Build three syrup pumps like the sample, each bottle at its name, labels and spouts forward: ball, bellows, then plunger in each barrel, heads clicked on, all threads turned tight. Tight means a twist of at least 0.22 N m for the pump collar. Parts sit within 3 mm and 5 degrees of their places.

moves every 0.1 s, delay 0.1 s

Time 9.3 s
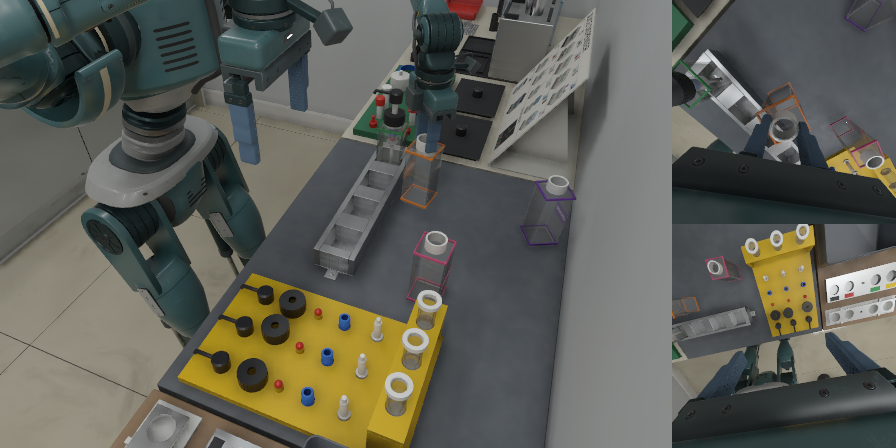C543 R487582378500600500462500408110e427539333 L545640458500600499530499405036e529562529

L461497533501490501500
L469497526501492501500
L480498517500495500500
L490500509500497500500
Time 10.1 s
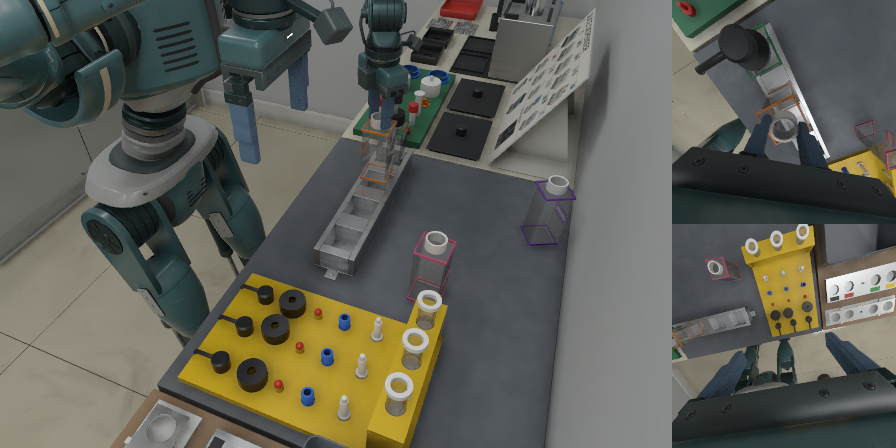C543 R487582378500600500462500408110e427539333 L526638474500600500546500411036e521562547

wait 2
L500503499
L501506499500501500500e502499496
L501509500
L501510500
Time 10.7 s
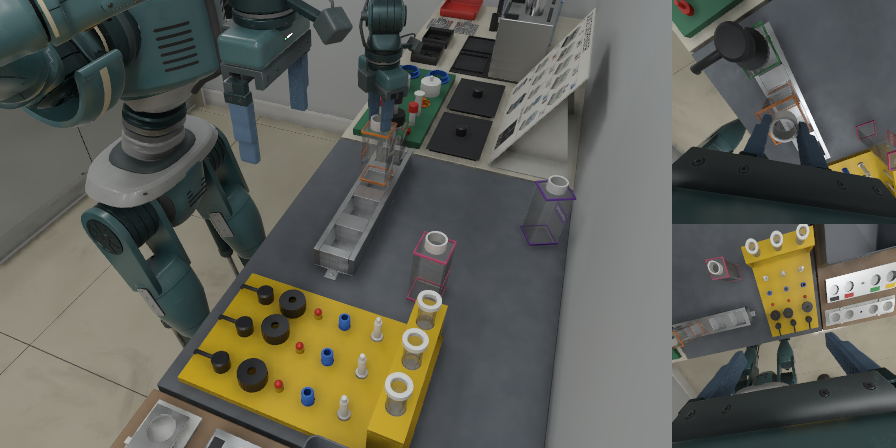C543 R487581378500600500462500408110e427539333 L526640474500600500545500411036e522562546

L500516500
L500519500
L500519499
L500516499
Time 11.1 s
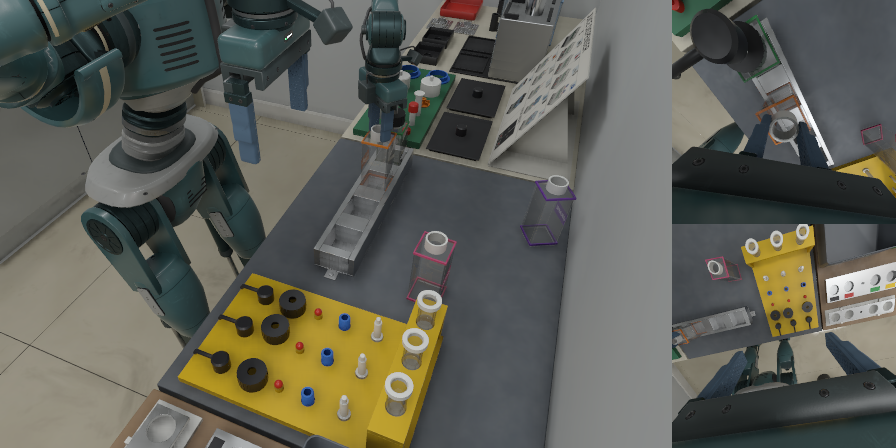C543 R487582378500600500462500408110e427539333 L526647474500600500545500411036e523565545

L500511500
L500507500500500500520
L500503500
hold
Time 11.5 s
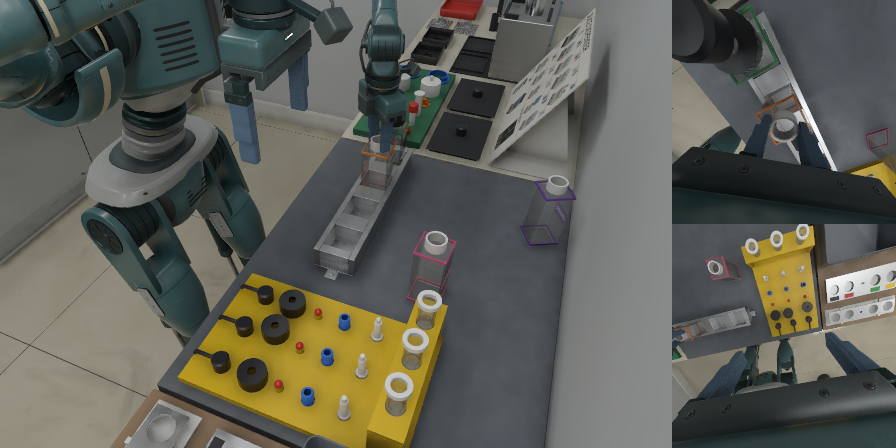C543 R487582378500600500462500408110e427539333 L526652474500600500545500411038e524568544

hold
hold
hold
L500487500
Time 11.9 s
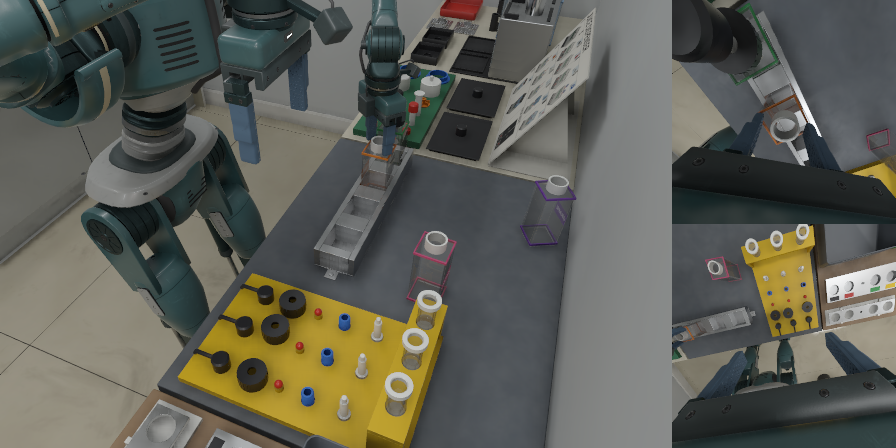C543 R487582378500600500462500408110e427539333 L526652474500600500545500411056e524568544

L501475497
L505474483500502500500e506485486
L509481466500503500500
L513491454500504500500
